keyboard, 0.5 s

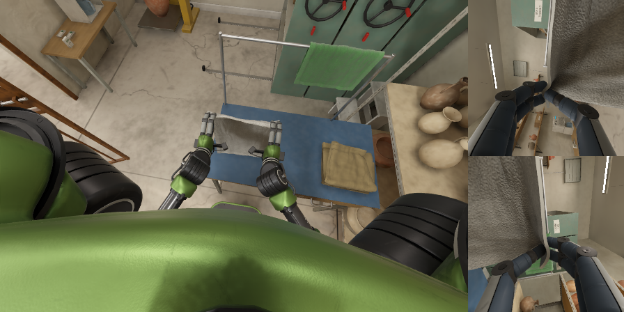R 155 576 344, 16 -13 98, -2 -99 -13, 0, tips 0 -7 143, 12 7 145, -12 7 145. L -87 576 382, 16 -13 98, 2 99 13, 0, tips 0 5 142, 12 -6 145, -12 -6 145. Base. Camera 1806, 0 93 36, 100 0 0

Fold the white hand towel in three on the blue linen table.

R> d1 f13 w6 k2 L> d1 f13 w6 k2
